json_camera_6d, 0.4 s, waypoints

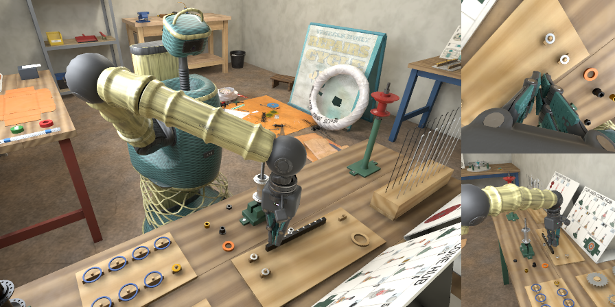R 119 203 730, 1 86 51, -90 -22 38, 5. Base. Camera 622, 0 -85 -52
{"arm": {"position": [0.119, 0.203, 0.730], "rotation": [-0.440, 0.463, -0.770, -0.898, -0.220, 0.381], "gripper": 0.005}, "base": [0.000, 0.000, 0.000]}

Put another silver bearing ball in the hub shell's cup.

{"arm": {"position": [0.105, 0.100, 0.727], "rotation": [-0.175, 0.504, -0.846, -0.984, -0.082, 0.155], "gripper": 0.002}, "base": [0.000, 0.000, 0.000]}
